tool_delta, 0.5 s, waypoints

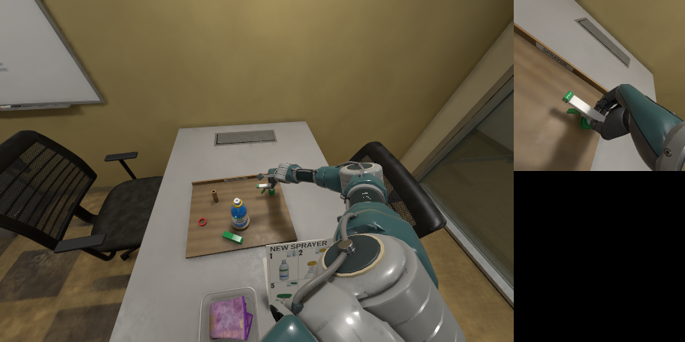R 77 755 601, -3 100 -2, -16 1 99, 13, tips 17 33 124, 22 61 126, 5 60 126, -12 59 122, -28 56 109. Base. Head -39 47. Camera 872, 0 73 68, 100 0 0

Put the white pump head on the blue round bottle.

R533488422498501482487t502532485i498480492m500490496r500495498l500500500 B500500500
